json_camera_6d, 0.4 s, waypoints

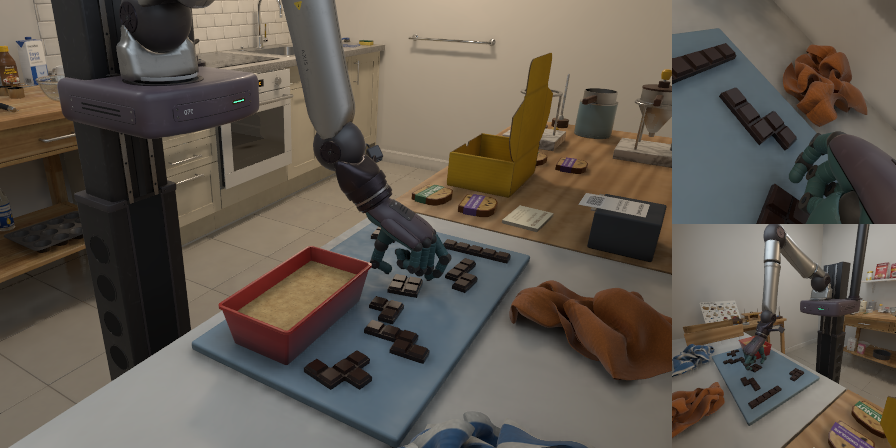R 114 84 859, -1 92 40, 95 14 -29, 33, tips 15 14 110, 16 80 110, 6 44 74, -10 40 66, -21 39 59. Base. Camera 450, 1 -92 -40
{"arm": {"position": [0.114, 0.084, 0.859], "rotation": [0.326, -0.375, 0.868, 0.945, 0.142, -0.293], "gripper": 0.033, "thumb": [0.015, 0.014, 0.110], "index": [0.016, 0.080, 0.110], "middle": [0.006, 0.044, 0.074], "ring": [-0.010, 0.040, 0.066], "little": [-0.021, 0.039, 0.059]}, "base": [0.000, 0.000, 0.000]}

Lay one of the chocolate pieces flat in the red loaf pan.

{"arm": {"position": [0.113, 0.101, 0.867], "rotation": [0.326, -0.375, 0.868, 0.945, 0.142, -0.294], "gripper": 0.034, "thumb": [0.016, 0.013, 0.110], "index": [0.016, 0.080, 0.110], "middle": [0.006, 0.043, 0.075], "ring": [-0.010, 0.041, 0.066], "little": [-0.020, 0.039, 0.059]}, "base": [0.000, 0.000, 0.000]}
